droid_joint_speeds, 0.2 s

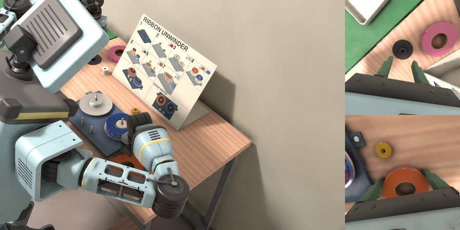R joints 112 63 -91 132 83 -87 68, 383 -259 867, 1 -1 -100, 3 -100 1, 106. L joints 127 36 -95 59 -84 93 -121, 647 337 962, 0 1 -100, 60 -80 0, 51. Torso joints 384. Base. Camera -331 -908 2054, 58 43 -69, 70 -70 15

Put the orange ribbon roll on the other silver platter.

[0.00, 0.01, 0.00, 0.00, 0.00, 0.00, -0.01, 0.13, 0.00, 0.00, 0.00, 0.00, 0.00, 0.00, 0.00, 0.54, 0.000, 0.000, 0.000, 0.00]
